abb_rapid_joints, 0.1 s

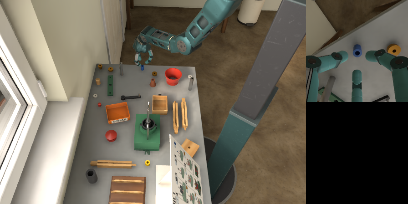R joints 10 18 58 -15 -38 -156, 526 -95 66, 0 0 -100, -91 42 0, 36, tips 0 -27 152, 23 13 153, -23 13 153. Torso joints 831. Base. Camera -158 759 1042, 36 -52 -78, -80 -60 3
MoveAbsJ [9.8,18.3,58.1,-15.4,-38.3,-155.9], vmax, fine, tool0;
g_MoveTo 36.0;
Set_thumb [0.0,-26.5,152.2];
Set_index [22.7,13.1,152.8];
Set_middle [-22.7,13.1,152.5];
Set_torso [830.5];
Set_base [0.0,0.0,0.0];

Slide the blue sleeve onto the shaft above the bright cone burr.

MoveAbsJ [10.1,20.4,49.9,-17.9,-32.5,-153.0], vmax, fine, tool0;
g_MoveTo 36.1;
Set_thumb [0.0,-26.6,152.2];
Set_index [22.1,12.3,152.8];
Set_middle [-22.1,12.3,152.5];
